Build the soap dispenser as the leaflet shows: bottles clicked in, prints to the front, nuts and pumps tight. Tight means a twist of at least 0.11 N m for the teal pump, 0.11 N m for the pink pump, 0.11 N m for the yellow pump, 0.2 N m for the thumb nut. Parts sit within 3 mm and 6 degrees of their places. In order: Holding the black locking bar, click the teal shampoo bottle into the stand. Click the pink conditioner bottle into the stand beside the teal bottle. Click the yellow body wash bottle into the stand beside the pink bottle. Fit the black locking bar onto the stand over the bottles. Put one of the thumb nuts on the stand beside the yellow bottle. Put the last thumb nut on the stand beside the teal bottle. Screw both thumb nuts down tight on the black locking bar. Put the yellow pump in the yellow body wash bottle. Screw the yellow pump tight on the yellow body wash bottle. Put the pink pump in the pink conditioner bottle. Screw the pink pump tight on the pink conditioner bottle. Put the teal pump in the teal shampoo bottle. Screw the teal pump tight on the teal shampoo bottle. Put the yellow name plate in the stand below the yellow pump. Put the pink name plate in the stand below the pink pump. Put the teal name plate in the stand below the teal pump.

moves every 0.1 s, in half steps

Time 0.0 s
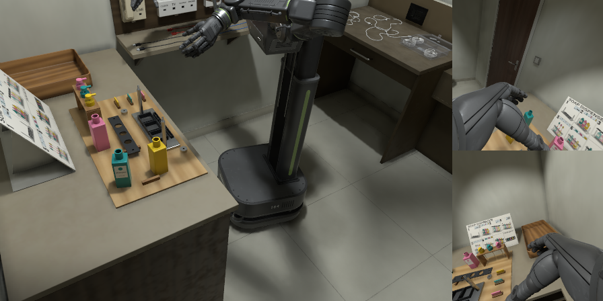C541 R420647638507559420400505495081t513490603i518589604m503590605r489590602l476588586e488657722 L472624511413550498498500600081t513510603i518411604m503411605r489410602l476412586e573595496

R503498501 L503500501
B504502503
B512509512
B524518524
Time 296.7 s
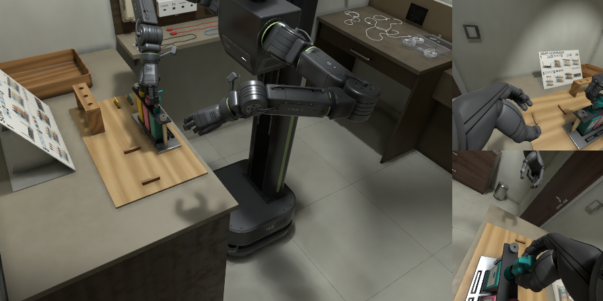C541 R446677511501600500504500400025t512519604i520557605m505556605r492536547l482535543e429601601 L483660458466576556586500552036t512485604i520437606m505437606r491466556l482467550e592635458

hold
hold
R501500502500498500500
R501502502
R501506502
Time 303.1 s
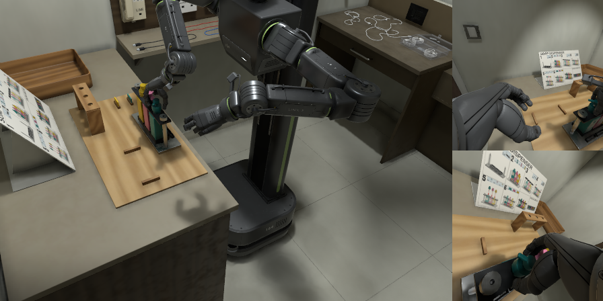C541 R447683512500600501406500533044t513511604i520567606m505568605r492534551l482534546e454596562 L484660458466576556586500552036t512485604i520437606m505437606r491466556l482467550e592635458

R502498504497380499500r500500503l500500501
R501498502498376501500r500500503l500500501
R502498504498376501500e442498583
R504498505500376500500e420536602
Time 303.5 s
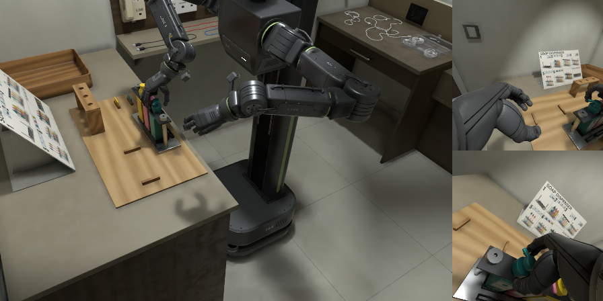C541 R447683512500600501408500461045t513511604i520568606m505568605r492534554l481533548e441597576 L484660458466576556586500552036t512485604i520437606m505437606r491466556l482467550e592635458

R503498505499374498500r500500502l501499503e412562614
R498498505497376499500
R494500505497380499500
R498500505498386501500
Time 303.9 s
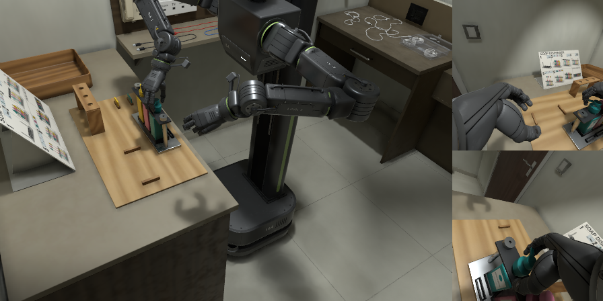C541 R447683512500600501458501409045t513511604i520568606m505568605r492534556l482532550e429605594 L483660459466576556586500552036t512485604i520437606m505437606r491466556l482467550e592635458

R499500503498400501500e496484535
R500496500497420499500i500499500
R498496501497450499500
hold
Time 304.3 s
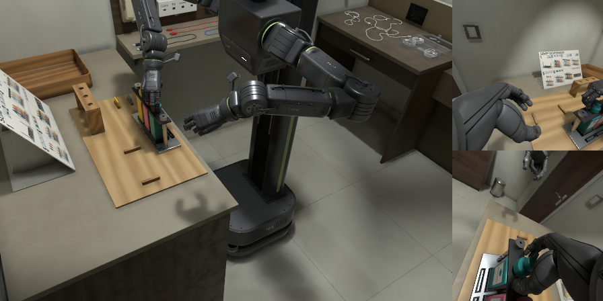C541 R447683512500600500501500400045t513511604i520568606m505568605r492534556l482532550e429602598 L484660458466576556586500552036t512485604i520437606m505437606r491466556l482467550e592635458

R496498502
hold
hold
hold
R501502502500502500500t500505500i500495500m500495500
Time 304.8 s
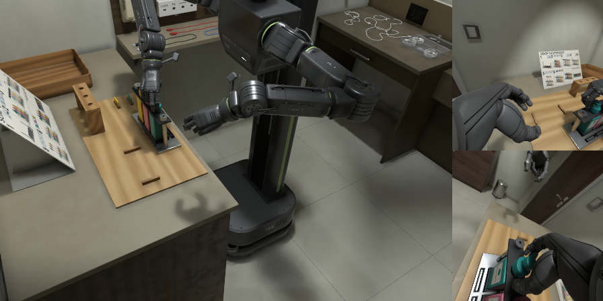C541 R446683512500600500502500400045t513511604i520568606m505568605r492534556l482532550e429602599 L484660458466576556586500552036t512485604i520437606m505437606r491466556l482467550e592635458

R503504501
R502504499500504500500t500505500i500495500m500495500
R502504499500508500500t500504500i500494500m500495500
R501504502500528500500t500504500m500495500
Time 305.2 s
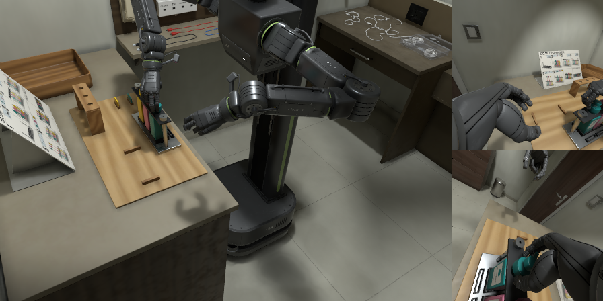C541 R446684512500600500498500400032t513516604i520561606m505561605r492534556l482532550e429602598 L483660458466576556586500552036t512485604i520437606m505437606r491466556l482467550e592635458

R502502504500552500500
R501500502500580500500t500504499i500497499m500497499
R499498503498600501500t502521494i499488497m499489496r500500498l500501498e505518463
R499498503498614501500t504535485i498481493m499482492l501500498
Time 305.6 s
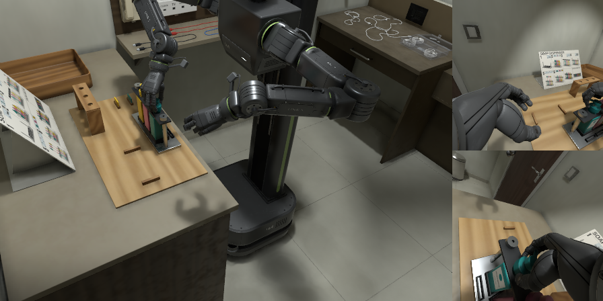C541 R447684512500600501453501412026t513520604i520558605m505559605r492534555l482533549e429606595 L484660458466576556586500552036t512485604i520437606m505437606r491466556l482467550e592635458

R499498503498622501500t504536484i497480493m499481492r500500497e527504421
R499498503498624501500t503533486l501500498e544488406
R500498504499624503500t502528490i498484496m500485495r500500498l500500498e572454395
R498498505499624503500t501522493i499488497m500489496r500500498l500500498e578462397
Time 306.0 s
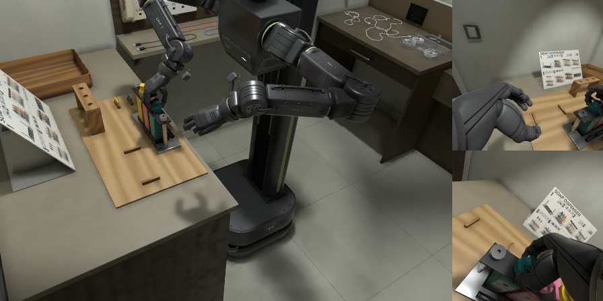C541 R446684511501600500406501466025t513520604i520557605m505558605r492534552l483533547e435604580 L483660458466576556586500552036t512485604i520437606m505437606r491466556l482467550e592635458

R498496505501624502500t500516496i499491498m500492498r500500498l500500498e579472405
R500498504501624502500t500511497i498494498m500494498r499500498e586478411
R501498506501620502500t499508498i499495499m500496499r499500498l500500498e596474417
R503498505501606502500t499507499i499497499m500497499r500500498l500501498e593478430
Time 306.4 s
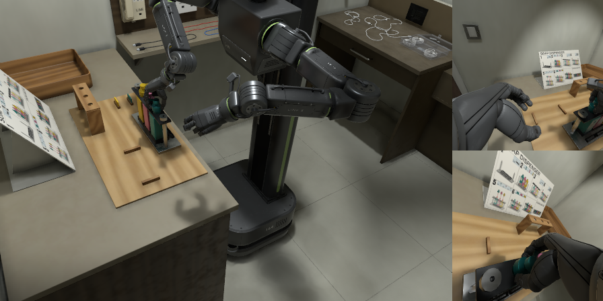C541 R446684512500600500407500538027t513518604i520557605m506558605r491534550l482533545e450598565 L483660458466576556586500552036t512485604i520437606m505437606r491466556l482467550e592635458

R503496505498588501500t499505500i499498500m500498500r500501498l500501499e577488444
R502496504498556501500t499504500m500499500r500501499
Ri499498500r500501501l500501501
R503498505500508500500t499503499r500500502l500500502
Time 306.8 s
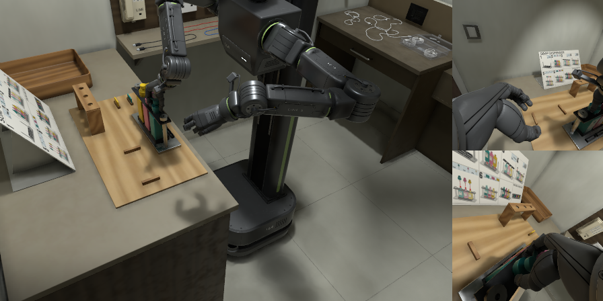C541 R446684512500600500424500565028t513518605i520558606m506559606r492535549l482534544e459597558 L483660458466576556586500552036t512485604i520437606m505437606r491466556l482467550e592635458

Ri500499499r500500502
Rt499503499m500499499r500499502l500499502
Rr500500502l500500502
R502498504500498500500t500501500i500499500r500500501l500500501
Rt500500501i500500501m500500501r500500499l500500499
R502498504500484500500t500499500i500501500m500501500l500500499
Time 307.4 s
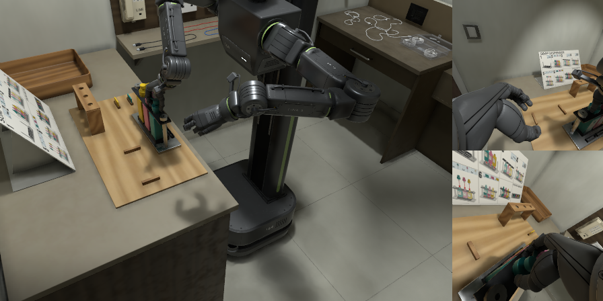C541 R446684512500600500424500565030t513517605i521558605m506559605r492534552l482533547e459597558 L483660458466576556586500552036t512485604i520437606m505437606r491466556l482467550e592635458

R504496503500460500500t500498500i500502500m500502500l500500499e477498517
R504494503500430500500t500497500i499502500m500503500e449502537
R504494503500402500500t500497500i499503500m500503500e422514559
R504494503500386500500t500494500i499508500m500508500r500500502l501500501e405528575
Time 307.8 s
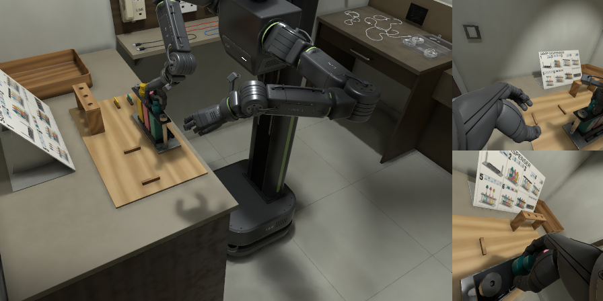C541 R447684512500600501410500543034t513515605i520561606m506561606r492534551l482533546e452596563 L484660458466576556586500552036t512485604i520437606m505437606r491466556l482467550e592635458

R503496501499378498500t500497500l501499502
R501496502497376499500i500505500m500505500r500500503l501499503e440496579
R502498504497376499500l500500503e440502588
R503498505498376501500r500500502l500500502e426532601
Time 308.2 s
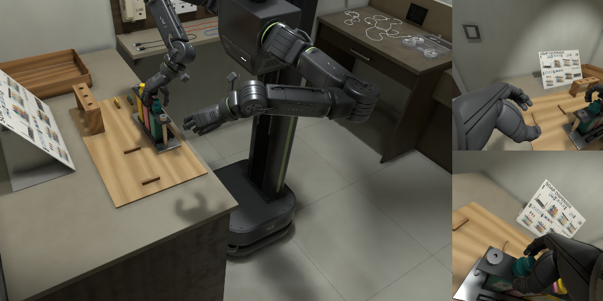C541 R447683512500600500404500472044t513511605i520568606m506568606r492534553l482533548e440598578 L483660458466576556586500552036t512485604i520437606m505437606r491466556l482467550e592636458

R501498506500376500500
R496498506498376501500r500500501
R495500504499378498500r500500501
R499500503499390498500e490488549
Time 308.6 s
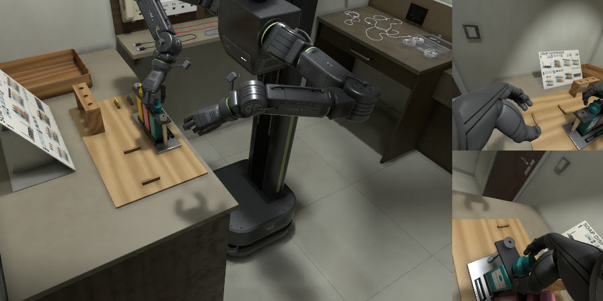C541 R447683512500600501456501410044t513511605i520568606m506568606r492534555l482533550e430603594 L483660459466576556586500552036t512485604i520437606m505437606r491466556l482467550e592636458

R499498503497406499500e498486528
R498496501496432500500e497496517
hold
hold
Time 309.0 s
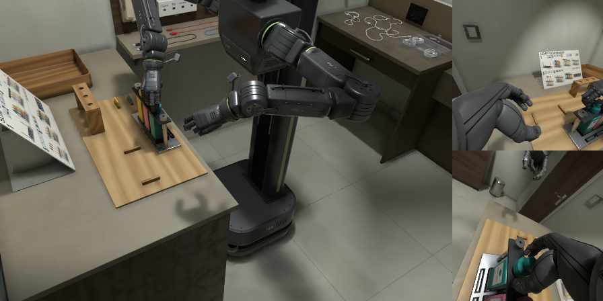C541 R447683512500600500500500400044t513511605i520568606m506568606r492534555l482533550e429602598 L484660458466576556586500552036t512485604i520437606m505437606r491466556l482467550e592635458

R499498503500496500500
hold
hold
hold
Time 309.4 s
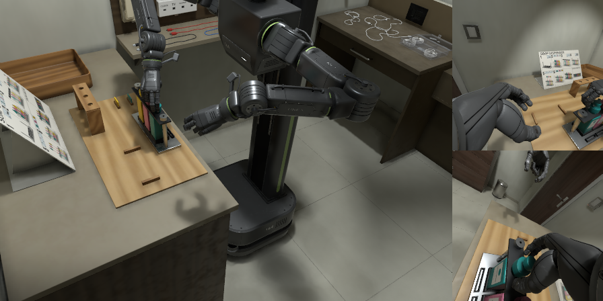C541 R447683512500600500502500400044t513511605i520568606m506568606r492534555l482533550e429601598 L484660458466576556586500552036t512485604i520437606m505437606r491466556l482467550e592635458

R501502502500502500500t500503500i500497500m500496500
R500504500500504500500t500505500i500495500m500494500
R500504500i500495500
R502504499500508500500t500505500i500494500m500494500
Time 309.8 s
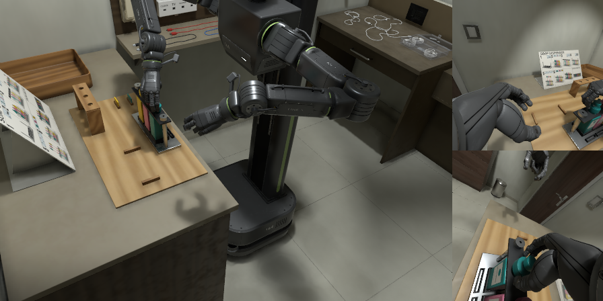C541 R446684512500600500500500400035t513515605i520563606m506563606r492534555l482533550e429602598 L483660458466576556586500552036t512485604i520437606m505437606r491466556l482467550e592635458

R503504501500526500500t500505500i500495500
R501502502500552500500t500502500i500498500m500499500
R501500502500580500500t501514496i500493498m499493497r500500499
R499498503498602501500t502525492i499487497m499487495r500500497l500500498
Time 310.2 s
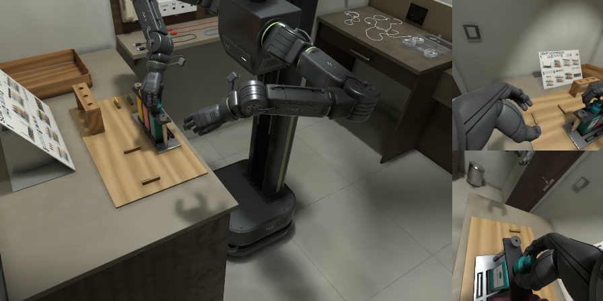C541 R446684512500600501468501405027t513520604i520559605m505560605r492534555l482533550e429605597 L484660458466576556586500552036t512485604i520437606m505437606r491466556l482467550e592635458

R500498500498614501500t503528490i498485496m499485494l501500498e514514440
R498498501496620502500t502525491i498487496
R499498503498622501500t502524492m500487495r500500498l501501498e546486405
R500498504501624502500t501519494i499491497m500490497r500500498l500500498e573456393
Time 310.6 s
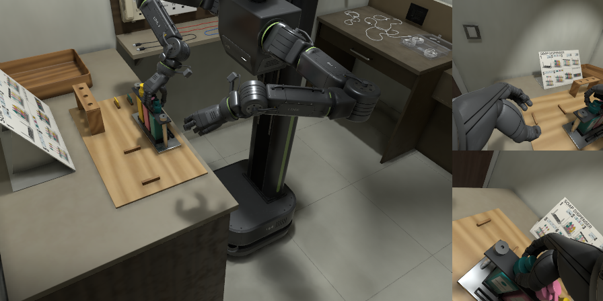C541 R446684511501600500414501449025t513520604i520557605m505558605r492534552l483533547e432606585 L484660458466576556586500552036t512485604i520437606m505437606r491466556l482467550e592635458

R500496504501624502500t501514496i499494498m500493498r500500498e580458396
R500496504501626502500t500510498i500496500m500495499r500500498l500500498e581470405
R500498504501624502500t500508499i500497500m500496499r500500498e586476411
R501498506501622502500t500506499i500498500m500496499e597474415
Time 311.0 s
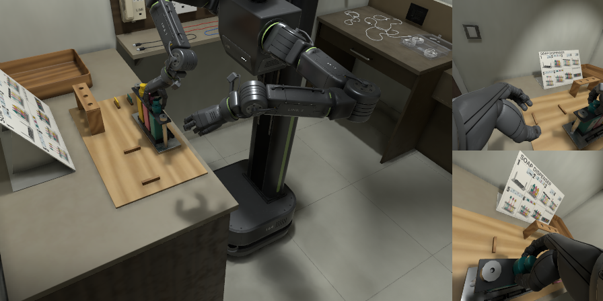C541 R446684512501600500402501521027t513519605i520558605m506559605r492534550l482533545e445600568 L484660458466576556586500552036t512485604i520437606m505437606r491466556l482467550e592635458

R502498504501608502500t500505499m500497499r499501499l500501499e594478427
R502496504499588503500t500504499i499499499m500498499r499501500l500501500e579488443
R502496504498556501500i499500500m500499500r499501501l500500501
Rt500506499i499499499m500497499r500500502l500500502
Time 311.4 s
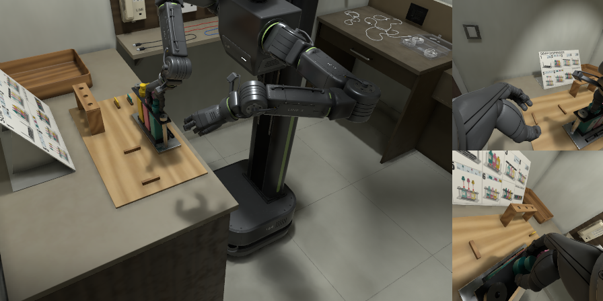C541 R446684512500600500422500563028t513518604i520558605m506559605r491535549l482534545e459597558 L484660458466576556586500552036t512485604i520437606m505437606r491466556l482467550e592635458

Rt501510498i499496499m500495498
Rt501516496i499493498m499492497r500501500l500501500
Rt502521494i499491498m499490497r500501498l500501498
Rt502522494i499491498m499490497
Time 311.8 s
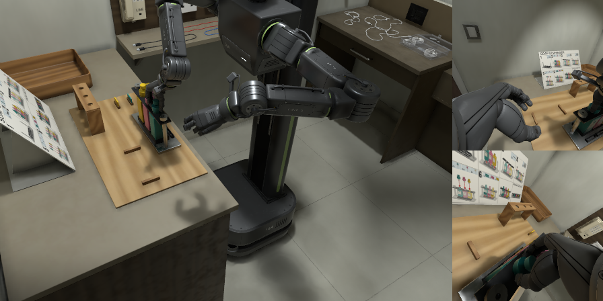C541 R446684512500600500424500566026t513519604i519558605m505558605r491535550l482534545e459597558 L483660458466576556586500552036t512485604i520437606m505437606r491466556l482467550e592635458

Rt501511498i500496499m500495499r500500499l501500500
R502498504500498500500t500499500i500501500m501500500r500500501l500500501
R500498504500496500500t500498500m501501500
Rt500498500i500502500m500502500l500499501
R502498504500496500500t500498500i500502500m500503500r500499501
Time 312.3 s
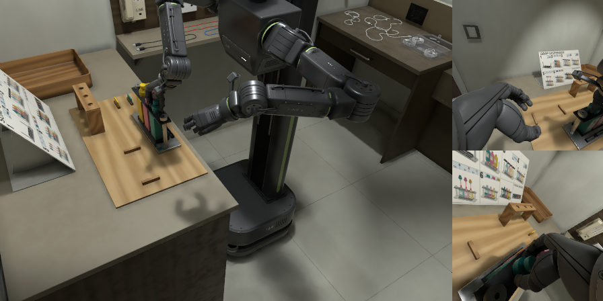C541 R446684512500600500424500564030t513517604i520559605m506559605r492535550l481535545e459597558 L484660458466576556586500552036t512485604i520437606m505437606r491466556l482467550e592635458

R504496503500496500500t499497500i500503500m500503500
R504494503500482500500t499494500i500507500m500507500r500499502l500500501
R504494503500460500500t500495500r500499502e476496520
R504494503500432500500t500497500i500505500r500500504l500500502e447504538
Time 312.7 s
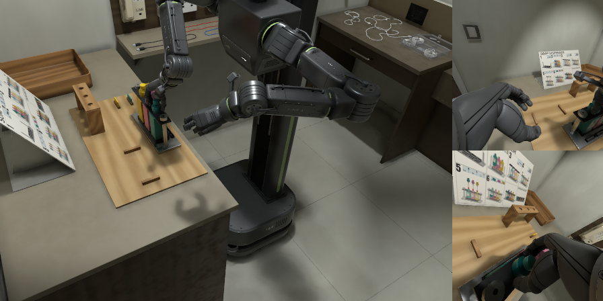C541 R447684512500600500419500559039t512513605i520564605m506564606r492534551l482534546e458596559 L484660458466576556586500552036t512485604i520437606m505437606r491466556l482467550e592635458

R502496504500406500500r500499502e417520559
R500498504499388498500r500500502e404530574
R500498504497380499500r500500501l500500501e427506576
R502498504497378499500r500500501
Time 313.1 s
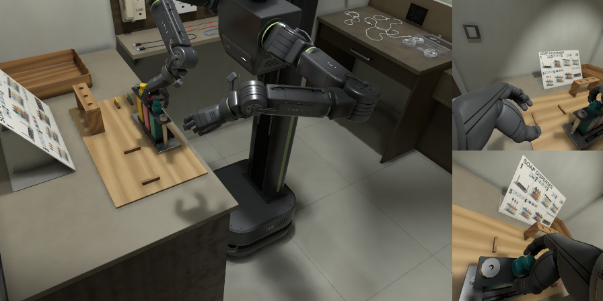C541 R446684512500600501400500498044t513511604i520567605m506567605r492534554l481534548e444598571 L483660458466576556586500552036t512485604i520437606m505437606r491466556l482467550e592635458

R504498503498376501500r500500501e437508587
R504498505500376500500l501499502e415552606
R500498504500376500500
R495500504497378499500l501500501
